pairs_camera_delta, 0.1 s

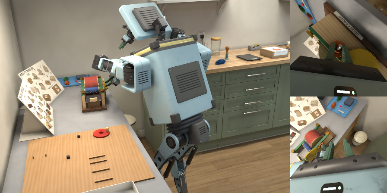R -183 -383 2220, -58 61 54, 43 -34 84, 29. L -302 -95 2195, -79 46 41, 19 82 -54, 22. Base. Camera 1620, -4 -93 -36

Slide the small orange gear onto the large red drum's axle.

R: position x=+0 y=+0 z=+0 | L: position x=+0 y=-1 z=+0 rotation rx=+0.3 ry=-0.1 rz=+0.3 grip=+12 | base forward=+0 left=+0 turn_left=+0.0
